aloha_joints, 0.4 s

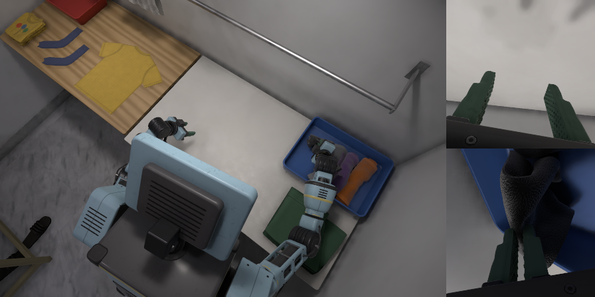R joints 70 26 -29 64 39 -52 -77, 755 -310 124, 74 16 -65, -67 10 -74, 8. L joints 40 29 -5 116 39 -93 -2, 529 289 134, 52 -22 -82, 40 92 0, 56. Torso joints 447. Base. Camera 169 -156 1267, 29 20 -94, 47 -88 -5
[0.707, 0.502, -0.090, 2.020, 0.681, -1.624, -0.038, 0.51, 1.228, 0.452, -0.502, 1.109, 0.687, -0.911, -1.340, 0.07, 0.447, 0.000, 0.000, 0.000]

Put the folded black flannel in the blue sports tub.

[0.706, 0.502, -0.090, 2.021, 0.680, -1.625, -0.037, 0.51, 1.172, 0.475, -0.506, 1.186, 0.691, -0.988, -1.286, 0.06, 0.447, 0.000, 0.000, 0.000]
